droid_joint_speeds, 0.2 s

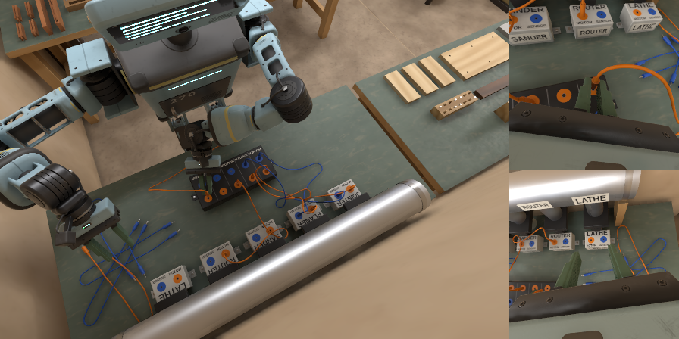R joints 123 74 -77 118 -100 75 -144, 529 -355 290, 61 10 -78, 16 -99 0, 46. L joints 125 -4 -115 117 40 -77 113, 417 -109 99, 68 -27 -68, -40 -92 -3, 11. Torso joints 422. Base. Camera 725 -95 935, -34 19 -92, 45 89 2

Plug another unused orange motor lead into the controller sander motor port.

[0.00, 0.00, 0.00, 0.00, 0.00, 0.00, 0.00, 0.58, -0.09, -0.01, -0.07, -0.04, -0.19, 0.00, 0.16, 1.00, 0.001, 0.000, 0.000, 0.00]
